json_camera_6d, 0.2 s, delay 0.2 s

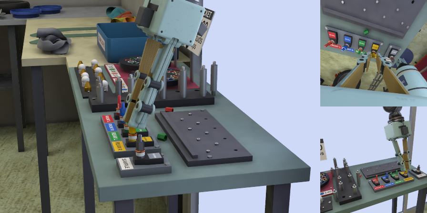R -47 15 1066, -32 93 15, 36 27 -89, 23. Camera 1208, 0 -96 -29
{"arm": {"position": [-0.047, 0.015, 1.066], "rotation": [0.876, 0.236, 0.421, 0.358, 0.266, -0.895], "gripper": 0.023}}

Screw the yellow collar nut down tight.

{"arm": {"position": [-0.055, 0.021, 1.066], "rotation": [0.817, -0.155, 0.555, 0.576, 0.240, -0.781], "gripper": 0.023}}
